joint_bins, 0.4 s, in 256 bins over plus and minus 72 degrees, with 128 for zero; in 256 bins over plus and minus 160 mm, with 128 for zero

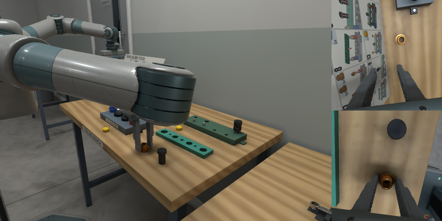R joints 77 63 -89 136 -102 87 -20, 421 -296 22, 0 0 -100, -100 -6 0, 40. L joints 116 50 -116 108 104 -80 -34, 576 304 164, 0 0 -100, -100 -6 0, 47. Torso joints 659. Base. Camera 81 -902 399, 55 76 -33, 81 -59 0

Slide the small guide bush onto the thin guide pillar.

129 128 129 128 129 129 129 1 128 128 128 128 128 128 128 94 128 128 128 128
